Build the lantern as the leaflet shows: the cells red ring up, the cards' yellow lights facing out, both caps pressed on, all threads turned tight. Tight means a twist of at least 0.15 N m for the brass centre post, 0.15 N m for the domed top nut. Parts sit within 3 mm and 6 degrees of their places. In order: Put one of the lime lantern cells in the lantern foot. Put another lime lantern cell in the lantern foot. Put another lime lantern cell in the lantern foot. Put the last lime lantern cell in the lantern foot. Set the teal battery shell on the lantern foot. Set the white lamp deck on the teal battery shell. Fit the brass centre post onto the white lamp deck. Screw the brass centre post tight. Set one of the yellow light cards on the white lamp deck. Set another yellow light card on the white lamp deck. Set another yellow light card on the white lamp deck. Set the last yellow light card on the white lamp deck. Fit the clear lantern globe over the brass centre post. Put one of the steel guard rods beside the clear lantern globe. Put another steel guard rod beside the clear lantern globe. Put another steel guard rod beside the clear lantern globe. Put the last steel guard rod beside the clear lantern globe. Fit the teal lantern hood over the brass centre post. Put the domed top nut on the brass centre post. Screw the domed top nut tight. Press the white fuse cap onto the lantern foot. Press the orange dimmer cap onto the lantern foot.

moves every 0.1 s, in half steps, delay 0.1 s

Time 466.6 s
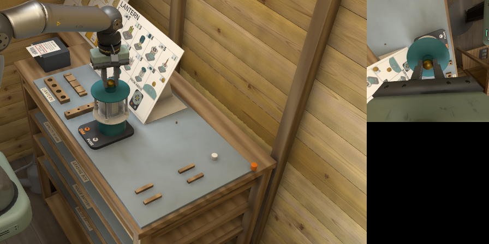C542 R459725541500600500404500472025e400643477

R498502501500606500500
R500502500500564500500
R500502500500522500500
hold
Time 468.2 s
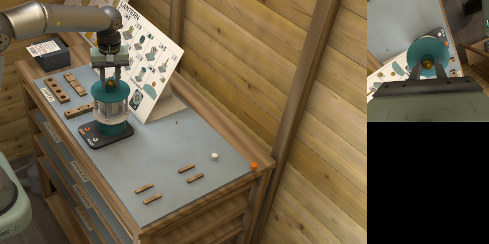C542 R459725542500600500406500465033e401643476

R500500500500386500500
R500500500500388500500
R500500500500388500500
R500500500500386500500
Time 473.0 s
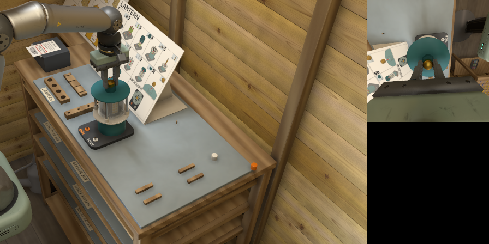C542 R459725541500600500413500451026e401643476

R498500501500616500490
R498500501500608500510
R500500500500568500508
R500500500500524500500
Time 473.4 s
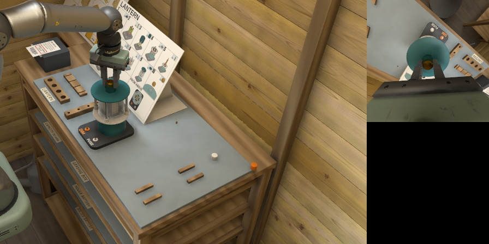C542 R459725541500600500406500534027e399643477

hold
R500500500500496500500
R500500500500480500500
R500500500500468500486
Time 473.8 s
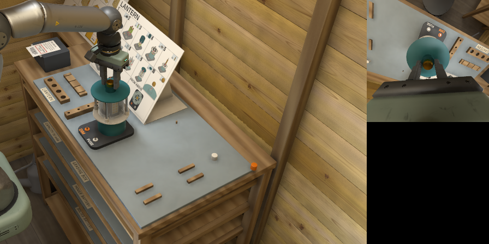C542 R459725541500600500409500542034e399643477

R500500500500476500500
hold
hold
R500500500500502500493
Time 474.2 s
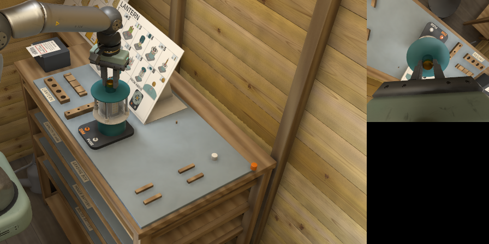C542 R459725541500600500404500528026e399643477

R500500500500518500504
R500500500500534500500
R500500500500526500500
hold
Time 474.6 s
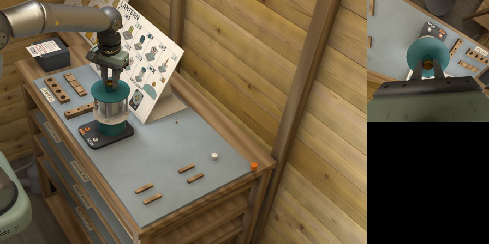C542 R459725541500600500409500541026e399643477

hold
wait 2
R500500500500502500510
hold
hold
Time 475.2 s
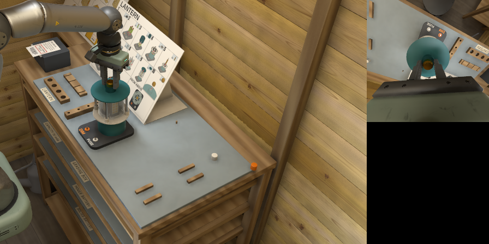C542 R459725541500600500410500543036e399643477

hold
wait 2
R500494500
R500486500
R500474500
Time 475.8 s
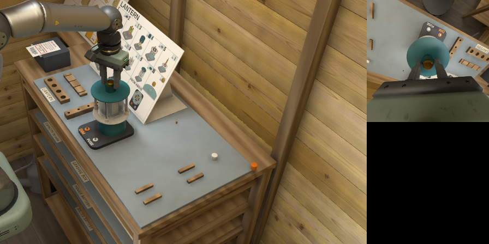C542 R459724541500600500410500543036e399643477

R500460500
R506456499502500499496
R518468495504500498500
R539482489505500497500
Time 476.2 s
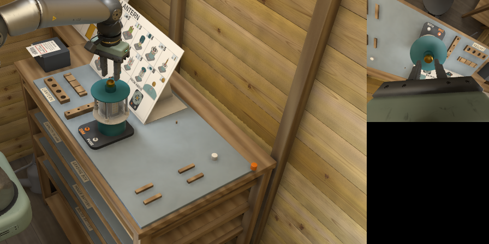C542 R460716541501600501410500543032e398642476

R565492482511500495500
R588500475515500494500e533506490
R604500471519500493500
R614500468518500491500
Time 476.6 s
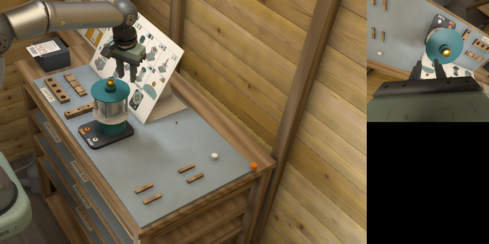C542 R476714536504599510410499543032e402643475

R612500469520500490500
R614506468520500490500
R614516468520500490500
R615540470520500490500
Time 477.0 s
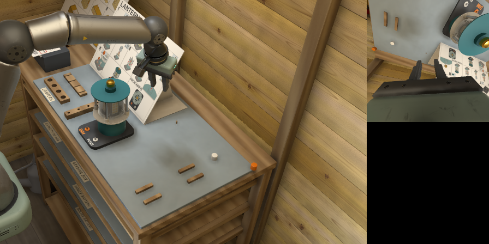C542 R502715529511596524410500543032e414647474

R614566468520502490500
R614588468520502490500
R612604469520500490500e594560469
R606614470518500491500e596570464
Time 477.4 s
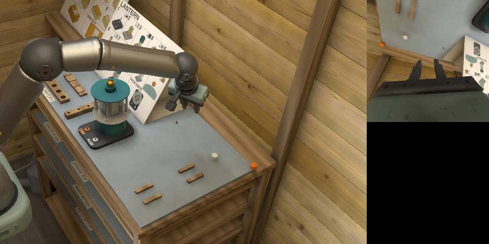C542 R527731522518591538410500543032e431655471

R594614474516500492500
R572606483514500493500
R547598487509500495500
R524576494505500497500
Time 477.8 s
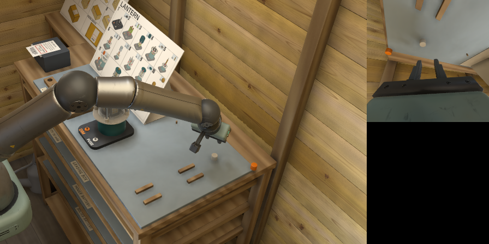C542 R546755516523585548410500543032e450672464

R507548501
R498524501
R498510501
hold
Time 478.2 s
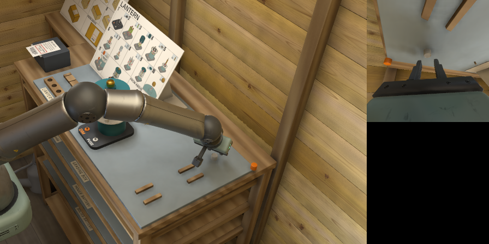C542 R548765516523584549410500543032e456678462

hold
R498500501
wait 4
R498502501
R498512501
R500524500
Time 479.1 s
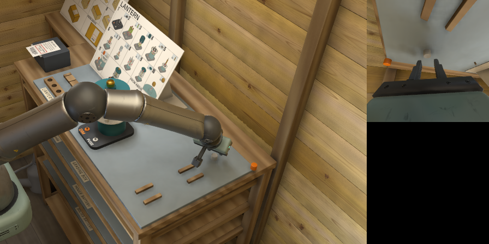C542 R548765516523584549410500543032e456678462

R502528499
R500524500
R498516501
R500508500500500500468
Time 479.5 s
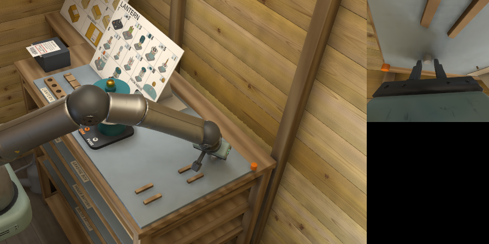C542 R548770516523584549410500543032e457680462

hold
hold
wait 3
R500498500
R500490500
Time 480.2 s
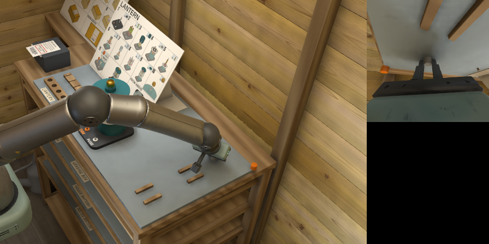C542 R548771516523584549410500543020e458681462

R500482500
R500468500
R496458500
R479462495
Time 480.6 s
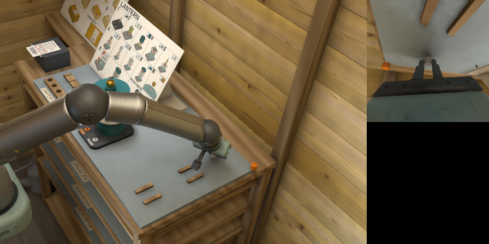C542 R548767516523584549410500543020e456679462

R455476492500498500500
R417488487500494500500e450446469
R381496483500492500500e432434461
R354498483500490500500e419428461
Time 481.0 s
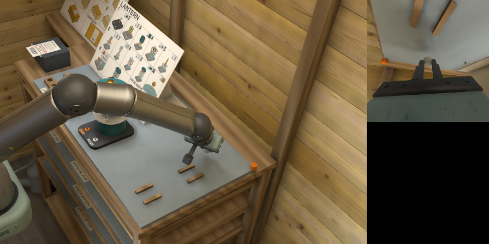C542 R537761514523584550409500541020e448669459

R342500489500490500500e413432466
R345500492499490503500
R352500497499488503500
R361502506501488502500
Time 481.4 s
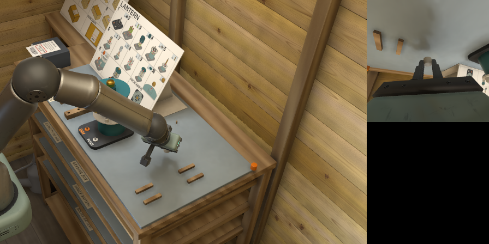C542 R504761511520584551406501535020e429654452

R369502511501488502500
R379500518501488502500
R388500524500488500500e438476510
R398500530500488500500e443480516
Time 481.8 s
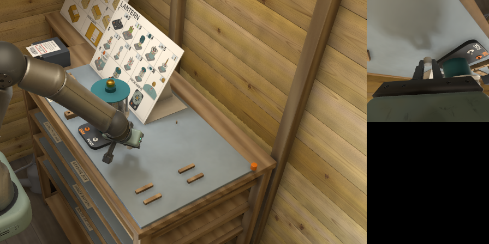C542 R474761514515584553404500527020e412646452

R408500536501490502500e449482524
R424498539501490502500e461486525
R440500536500490500500e471492522
R460500527e482496514
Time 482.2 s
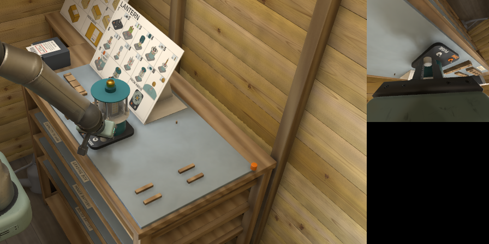C542 R454761522511584553402500519020e401642457

R478500518501496502500e494498505
R490504507e506500499
R496508502e516502492
R500508500e515504490
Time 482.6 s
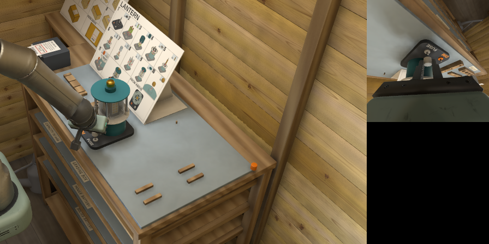C542 R448762526508584554401500516020e399642459

Re508502494
R500502500
hold
hold
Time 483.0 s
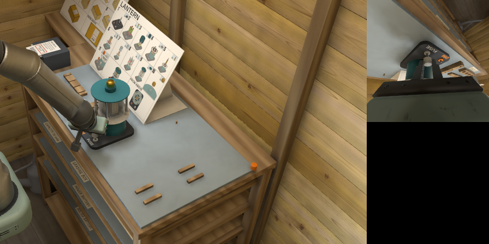C542 R448763526508584554401500516020e401642457

hold
hold
R500502500
R500504500
R500508500
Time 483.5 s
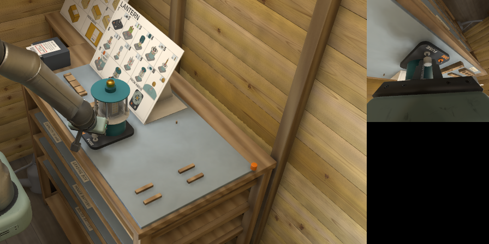C542 R448763526508584554401500516020e402642457

R500510500
R500510500
R500510500
R500510500
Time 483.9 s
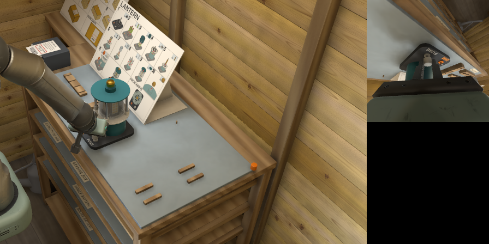C542 R448765526508584554401500516020e405643455

R500510500
R500510500
R500510500
R500514500
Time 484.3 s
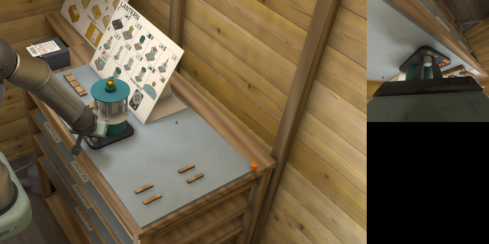C542 R448767526508584554401500516020e409645453

R500516500
R500520500
R500524500
R501500502500500500500
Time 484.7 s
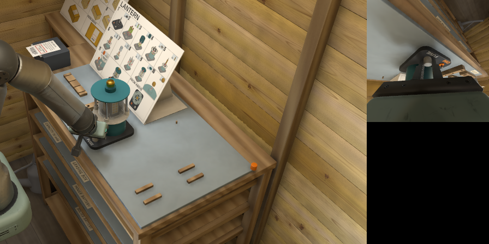C542 R448767526509583555401500515020e411645451

R500496500498500501500
hold
hold
hold
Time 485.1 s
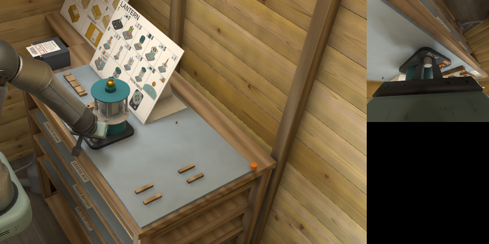C542 R448768526508584554401500515020e410645452

hold
R500500500
hold
hold
hold
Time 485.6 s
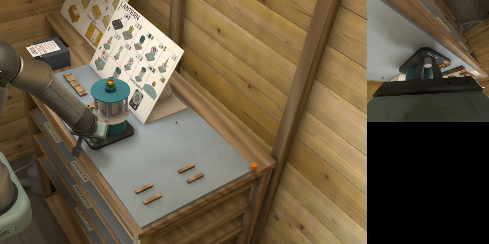C542 R448768526508583554401500515020e411645452

hold
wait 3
R500500500500500500510
hold
hold
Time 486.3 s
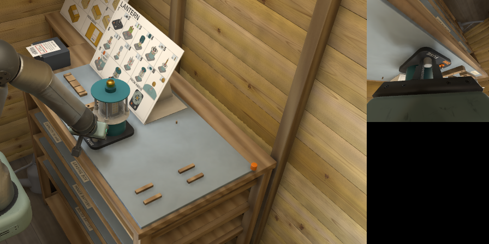C542 R448768526508583554401500515029e411645452

hold
hold
R500498500
R500496500498500501500
R500492500
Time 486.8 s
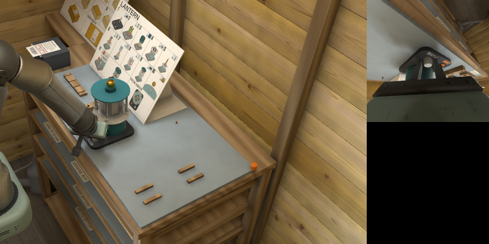C542 R448767526508584554401500515030e410645452

R498486501
R499472494
R499458489500500500503
R504460487498498496500
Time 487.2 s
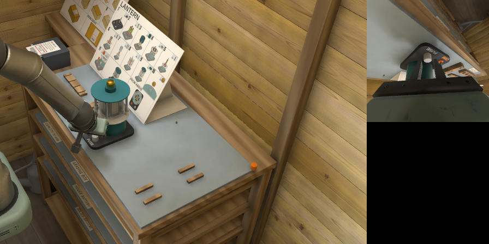C542 R448762525508584554401500515030e403642457

R517472485496496493500
R544484484492490488500
R572494487488482481500
R596502489484476477500
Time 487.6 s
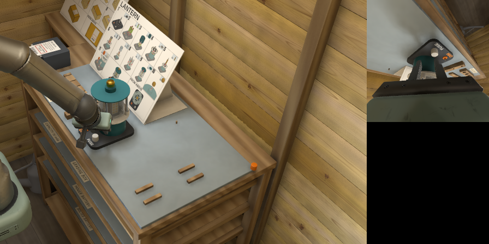C542 R455757522511586550401508509033e393640462

R611502488479472473500
R619502486477468469500
R621502485475468470500
R621500485475468473500
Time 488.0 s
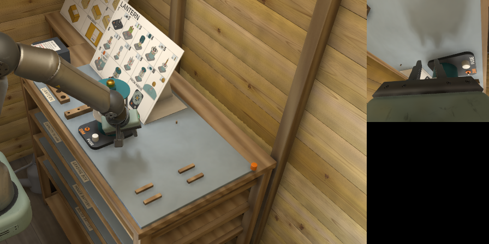C542 R479757519519590540405528484033e409644457

R619500486473468473500
R621500485473468473500
R619500486472468476500
R619500486470468477500e563538517
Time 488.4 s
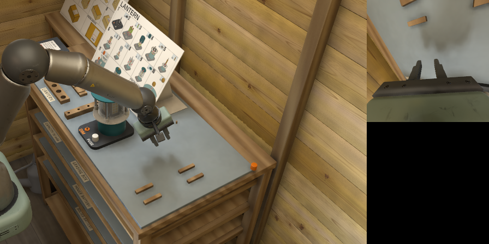C542 R506758515529592527420538455033e424651461

R619500486470466477500e563542517
R620498483469466480500e563546522
R621498485468468481500e562550524
R621498485468468481500
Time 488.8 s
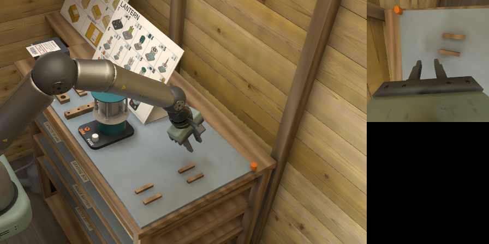C542 R533757512537592514441535428033e438660465

R619498486468468482500
R619498486467468483500
R619498486465468484500
R611498488467470488500
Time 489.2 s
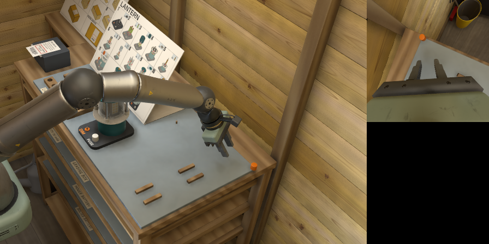C542 R560757508547588501465520409033e452675471

R600498489470474491500
R576508490476480492500
R547522496484488495500
R526528498492494497500
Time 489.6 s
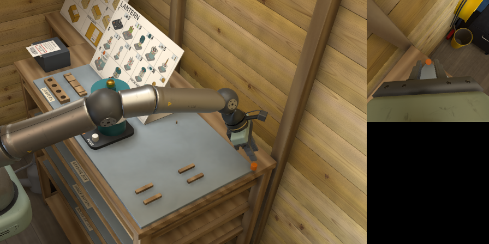C542 R579759506553585492482502402033e464694478

R509532500
R502524499
hold
R500502500
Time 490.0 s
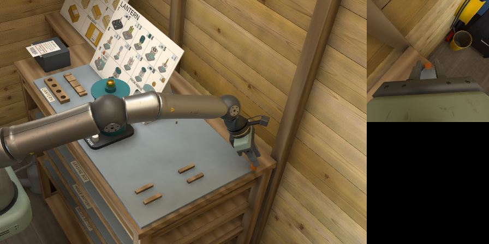C542 R581764506553584491484500401033e466701480

hold
hold
R498502501501498497500
R498504501
R500512500
